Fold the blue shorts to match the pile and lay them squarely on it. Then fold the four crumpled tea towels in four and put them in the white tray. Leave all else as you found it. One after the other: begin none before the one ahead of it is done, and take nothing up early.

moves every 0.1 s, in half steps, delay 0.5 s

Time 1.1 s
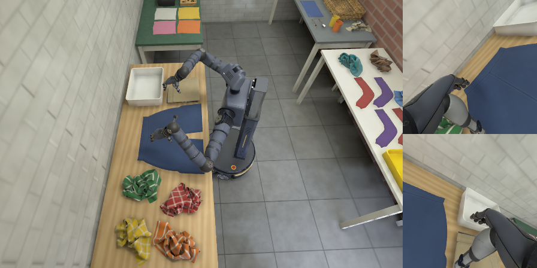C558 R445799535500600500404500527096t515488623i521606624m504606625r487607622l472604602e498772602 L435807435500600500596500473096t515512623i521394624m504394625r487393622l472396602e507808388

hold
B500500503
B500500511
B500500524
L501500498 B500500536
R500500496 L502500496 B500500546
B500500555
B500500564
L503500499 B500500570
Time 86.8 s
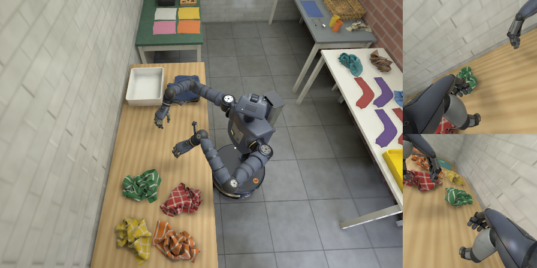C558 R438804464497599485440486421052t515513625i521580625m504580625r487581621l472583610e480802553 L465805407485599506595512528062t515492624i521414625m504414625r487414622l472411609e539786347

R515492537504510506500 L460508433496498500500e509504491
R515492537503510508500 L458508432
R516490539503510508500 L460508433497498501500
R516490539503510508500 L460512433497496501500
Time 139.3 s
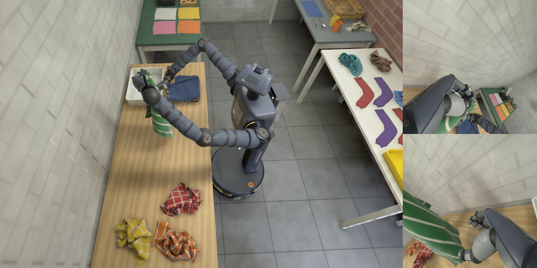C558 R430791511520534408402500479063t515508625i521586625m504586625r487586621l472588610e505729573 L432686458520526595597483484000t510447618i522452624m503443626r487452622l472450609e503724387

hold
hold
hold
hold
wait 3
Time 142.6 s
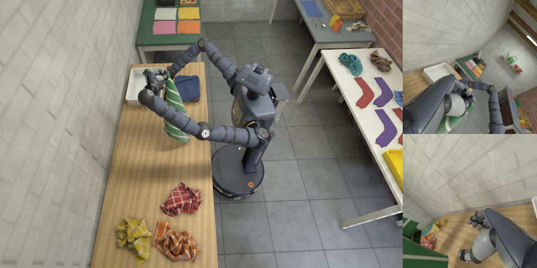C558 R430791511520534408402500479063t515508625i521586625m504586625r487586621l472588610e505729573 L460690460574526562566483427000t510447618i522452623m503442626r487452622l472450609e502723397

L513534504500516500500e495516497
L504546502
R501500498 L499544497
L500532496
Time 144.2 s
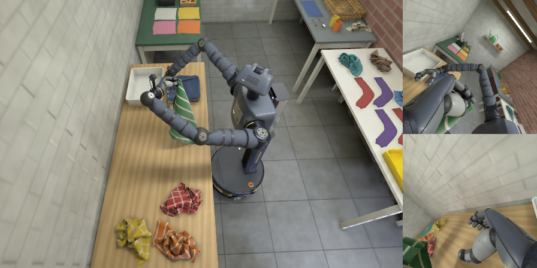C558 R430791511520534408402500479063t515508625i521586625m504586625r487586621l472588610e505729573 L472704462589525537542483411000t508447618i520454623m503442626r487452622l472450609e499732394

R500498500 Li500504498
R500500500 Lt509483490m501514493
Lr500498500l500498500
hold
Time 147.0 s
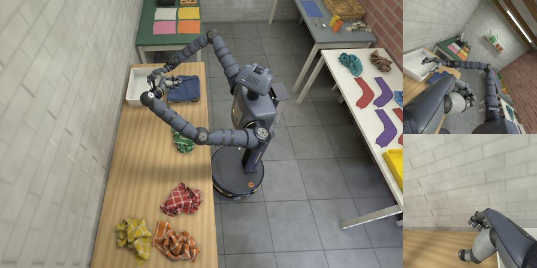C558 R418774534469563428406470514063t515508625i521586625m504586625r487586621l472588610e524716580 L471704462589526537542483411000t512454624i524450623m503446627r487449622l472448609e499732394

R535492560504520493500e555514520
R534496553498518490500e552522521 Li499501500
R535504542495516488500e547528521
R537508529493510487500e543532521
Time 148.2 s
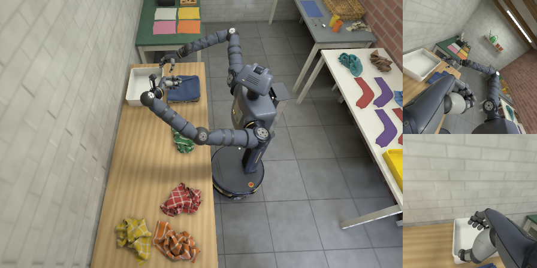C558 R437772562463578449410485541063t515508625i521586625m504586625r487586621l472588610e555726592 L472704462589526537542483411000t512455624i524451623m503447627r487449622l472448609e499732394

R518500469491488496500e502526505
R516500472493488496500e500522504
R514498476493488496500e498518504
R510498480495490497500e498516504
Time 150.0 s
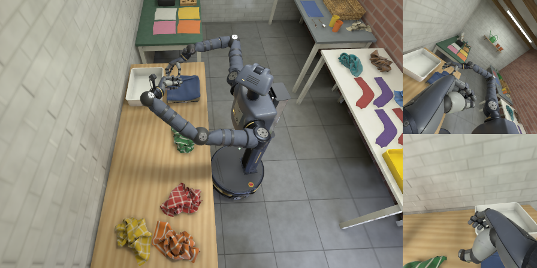C558 R449773547484571431402500522063t515508625i521586625m504586625r487586621l472588610e558740596 L471704462589526537542483411000t513458626i523449623m504448626r487449622l472448609e499732394

hold
L499502497499492502500t500502501i501500500m500498500r500497500l500497500
L498506495497484505500t500512502i501489502m500492501r500492500l499491501
L496514489496476509500t500519501i502479501m500481502r500481501l499482501
L493518487494470513500t501522499i499480500m500479500r500478500l500479500
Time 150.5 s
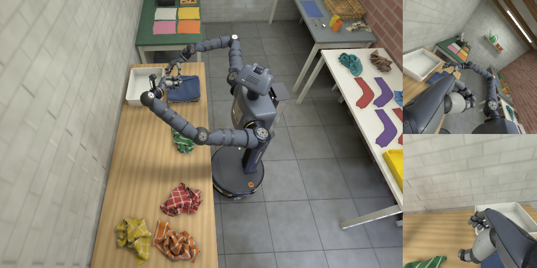C558 R449773547484571431402500522063t515508625i521586625m504586625r487586621l472588610e558740596 L471704462589526537542483411000t512459626i522450624m504449626r487449622l472448609e499732394

L493522487494466513500i498482499r501485500
L494524490494466513500t501510498i498490500m500490498r500490499l501491499
L493526492494466513500r500495500l501494499
L492528494494466513500e524508438
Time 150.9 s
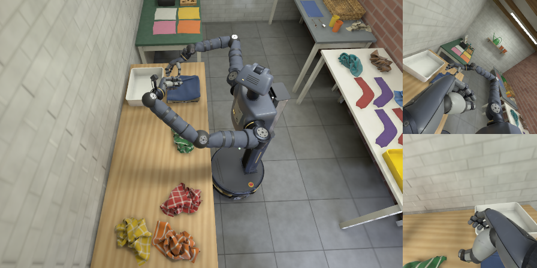C558 R449773547484571431402500522063t515508625i521586625m504586625r487586621l472588610e558740596 L471706461584529545551483416012t512468627i524441625m504441627r487441622l471439610e500735387

L494530495494466513500t501501500r500498500e528502440
L494532495493466514500t501500500
L493534496493464514500t501499499
L493534496494464513500
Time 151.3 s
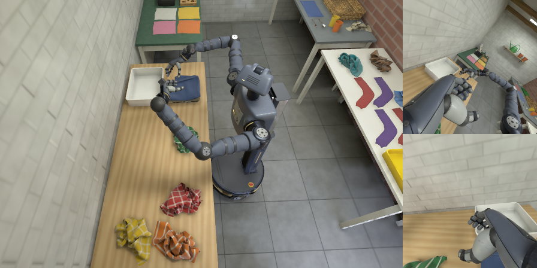C558 R449773547484571431402500522063t515508625i521586625m504586625r487586621l472588610e558740596 L468712460567539563572485432045t514484625i522423625m504424625r487424622l472422609e503738372

L493536496492466512500i499500501
L492538498492466512500
L492540498494466513500
L492540498493468514500
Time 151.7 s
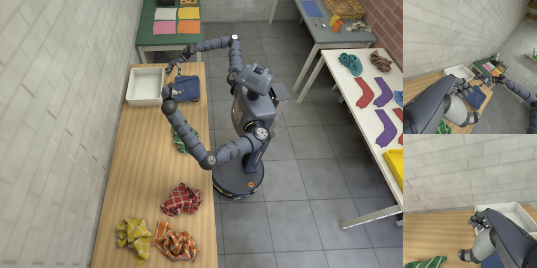C558 R449773547484571431402500522063t515508625i521586625m504586625r487586621l472588610e558740596 L466720460542549576590491457046t514484625i522423625m504423625r487422622l473420609e509739361

L490542502486482520500e518478487
L487544507479496525500e504486502
L487550513476502526500e492496512
L484554519474504525500e488498514
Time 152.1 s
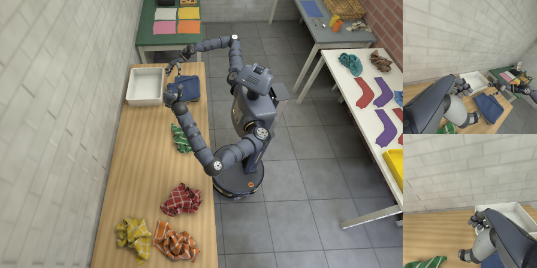C558 R449773547484571431402500522063t515508625i521586625m504586625r487586621l472588610e558740596 L463727459520555581597497478045t515483624i521423626m504423625r487422622l473420609e515737353

L485558521473504527500
L486560524473502527500
L487562527476502526500
L486564529476504526500
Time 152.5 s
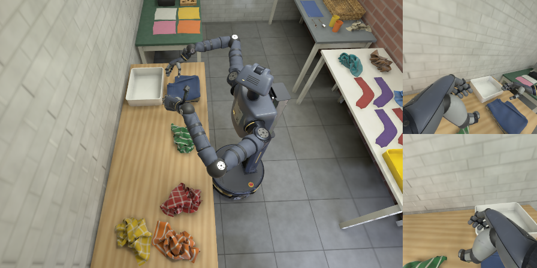C558 R449773547484571431402500522063t515508625i521586625m504586625r487586621l472588610e558740596 L460738460504568573598511484045t515483624i521423626m504423625r487422622l473420609e517734352

L486566529475504528500
L486564529473502527500
L488562528476498522500e476504539
L488560528477494515500
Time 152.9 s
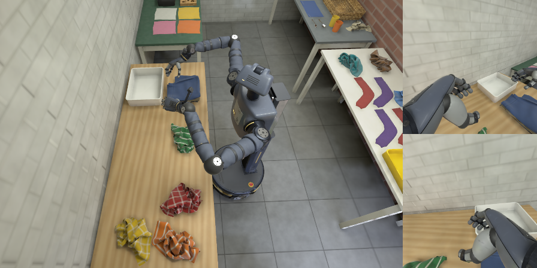C558 R449773547484571431402500522063t515508625i521586625m504586625r487586621l472588610e558740596 L456751465491580559594526478045t515483624i521423626m504423625r487422622l473420609e513734357

L489558526481484502500
L488556525485474490500
L488556525487470487500
L488556525487468485500
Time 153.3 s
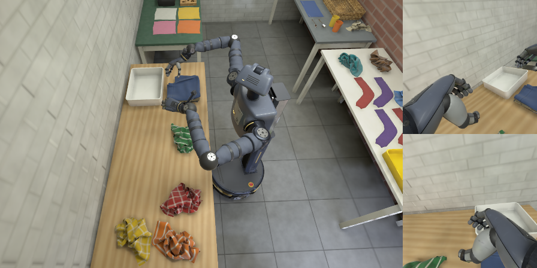C558 R449773547484571431402500522063t515508625i521586625m504586625r487586621l472588610e558740596 L453765470477587543588538471045t515483624i521423626m504423625r487422622l473420609e508736364

L488556525487468485500
L488554528487468487500e481504582
L488554528487468487500e484514586
L488552528487470485500e485540584
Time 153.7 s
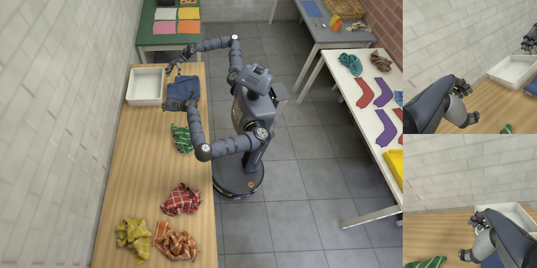C558 R449773547484571431402500522063t515508625i521586625m504586625r487586621l472588610e558740596 L450778475475593528593531481045t515483624i521423626m504423625r487422622l473420609e501738377

L488554528486470484500e489564581
L489552526487470485500e496554581
L494544521490474488500e502536568
L496530516492482494500e505518549
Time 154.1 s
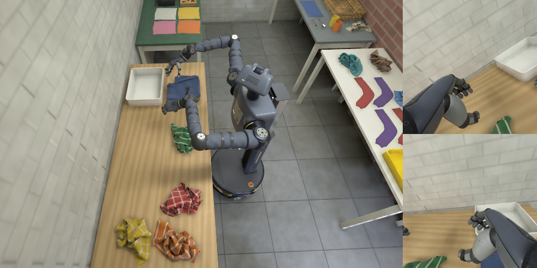C558 R449773547484571431402500522063t515508625i521586625m504586625r487586621l472588610e558740596 L447791481481597512598519504045t515483624i521423626m504423625r487422622l473420609e497740394

L498514508495492497500
hold
L501500498500500500500
hold
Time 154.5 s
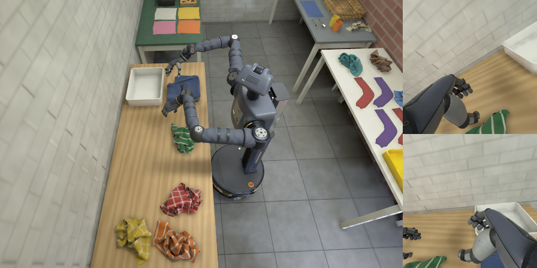C558 R449773547484571431402500522063t515508625i521586625m504586625r487586621l472588610e558740596 L445801485490599502597510521045t515483624i521423626m504423625r487422622l473420609e496751411

L500500500
hold
hold
L499500502
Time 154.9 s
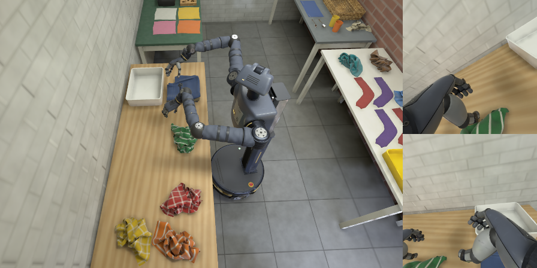C558 R449773547484571431402500522063t515508625i521586625m504586625r487586621l472588610e558740596 L445803486491600499597509524045t515483624i521423626m504423625r487422622l473420609e496752415

hold
hold
hold
R500502500 L501504498
R500514500e500516500 L501514498e500514500
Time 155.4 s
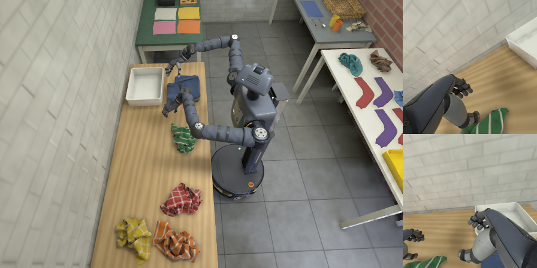C558 R449773547484571431402500522063t515508625i521586625m504586625r487586621l472588610e558740596 L445803487491600499597509524045t515483624i521423626m504423625r487422622l473420609e496752415

R500528500e500532500 L501528498e500528500
R500542500e500542500 L500540500e500542500
R500550500e500542500 L499550502e500548500
R501550498e500542500 L500552500e500548500
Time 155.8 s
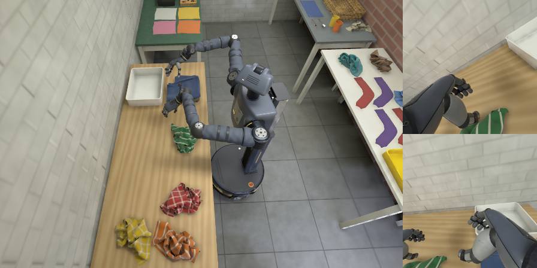C558 R449773547484571431402500522063t515508625i521586625m504586625r487586621l472588610e558740596 L445803487491600499597509524045t515483624i521423626m504423625r487422622l473420609e496752415

R501546498e500542500 L501546498e500544500
R500542500e500542500 L501540498e500542500
R500544500e500544500 L500542500e500544500
R500544500e500544500 L500542500e500544500
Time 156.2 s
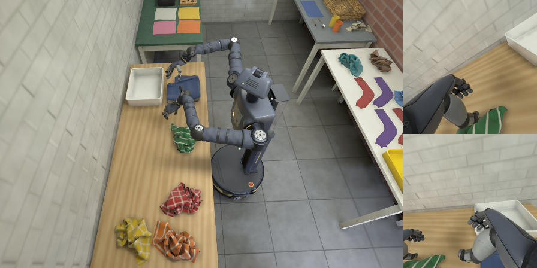C558 R449782547484571431402500522063t515508625i521586625m504586625r487586621l472588610e558748596 L445812487491600499597509524045t515483624i521423626m504423625r487422622l473420609e496760415

R500542500e500544500 L500542500e500542500
R501540498e500544500 L500542500e500542500
R501538498e500544500 L500540500e500542500
R502532501e500542500 L500532500e500538500
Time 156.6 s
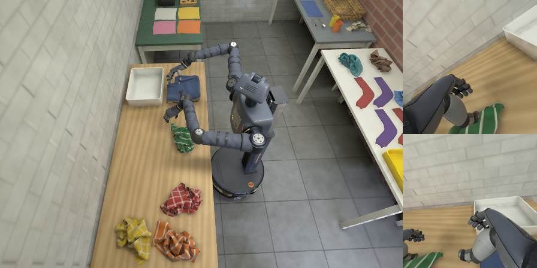C558 R449792547484571431402500522063t515508625i521586625m504586625r487586621l472588610e558757596 L445821487491600499597509524045t515483624i521423626m504423625r487422622l473420609e496770415

R500518500e500530500 L501518498e500522500
Re500512500
hold
L500500500
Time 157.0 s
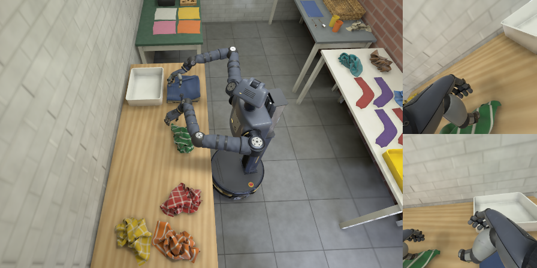C558 R449801547484571431402500522063t515508625i521586625m504586625r487586621l472588610e558766596 L445831487491600499597509524045t515483624i521423626m504423625r487422622l473420609e496779415

hold
hold
L499508506501504498500
L496516512504510496500
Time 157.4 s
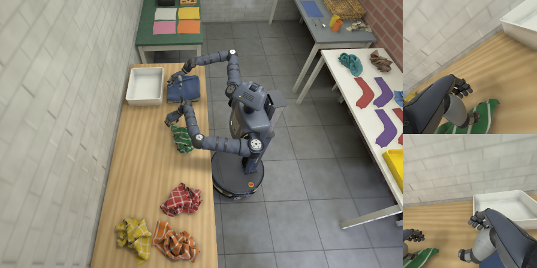C558 R449803547484571431402500522063t515508625i521586625m504586625r487586621l472588610e558770596 L445833487491600499597509524045t515483624i521423626m504423625r487422622l473420609e496782415

L494528517505516494500
L490536520506522492500
L492544521506524492500e501540494
L493544514508520493500e502552492
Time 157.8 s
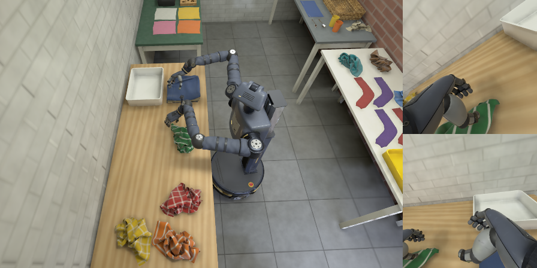C558 R449803547484571431402500522063t515508625i521586625m504586625r487586621l472588610e558770596 L445833487492600500597508523045t515483624i521423626m504423625r487422622l473420609e496782415

L497548510504516496500
L497546505503512499500
L500538504
L499526502499504502500
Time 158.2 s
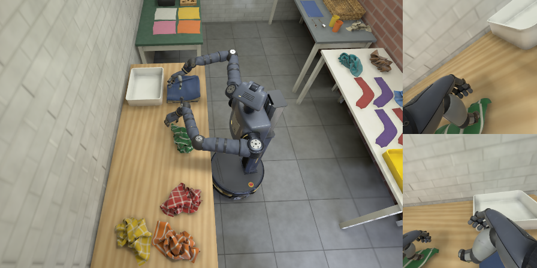C558 R449803547484571431402500522063t515508625i521586625m504586625r487586621l472588610e558770596 L443842492498600505600501507045t515483624i521423626m504423625r487422622l473420609e496788415

L502514501
L501506498
hold
hold
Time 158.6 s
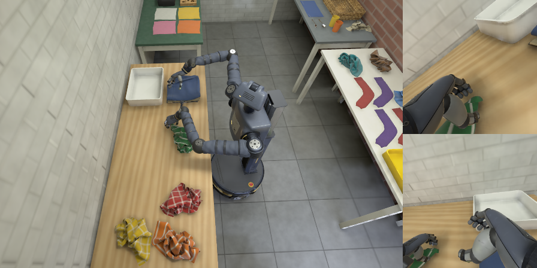C558 R449803547484571431402500522063t515508625i521586625m504586625r487586621l472588610e558770596 L443850493500600507600500500045t515483624i521423626m504423625r487422622l473420609e497796414

hold
L500500500
L500502500
hold
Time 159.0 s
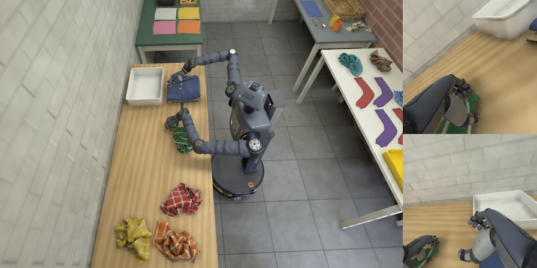C558 R449803547484571431402500522063t515508625i521586625m504586625r487586621l472588610e558770596 L443852493500600506600500499045t515483624i521423626m504423625r487422622l473420609e497797414

L500504500i500501499r500503500l500503500
Lt501494500i500504499m500501500
Lt501487499i500508499m500503500
Lt502480496i500511498m500505499r500505500l500505500
R500500500 Lt501485497i500509499m500506499r500506500l500506500
Lt501490497i500507499m500507499r500507500l500507500
Lt499510503i500497502m500502501r500502500l500502500
L502502501t499507502i500497501m500498501r500503500l500503500
Lt499499501i500501500m500500501r500503500l500503500
